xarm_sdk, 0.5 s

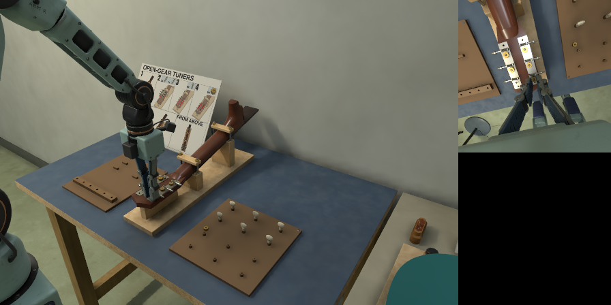R 433 96 104, 1 0 -100, 11 -99 0, 11. Base. Camera -5 -602 672, 64 59 -50, 67 -74 -2
arm.set_servo_cartesian([433.4, 96.2, 103.8, -180.0, -0.7, 6.1])
arm.set_gripper_position(70)
base.move(0.0, 0.0, 0.0)

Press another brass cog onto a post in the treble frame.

arm.set_servo_cartesian([433.6, 96.5, 100.9, -179.8, -0.5, 6.1])
arm.set_gripper_position(0)
base.move(0.0, 0.1, 0.0)
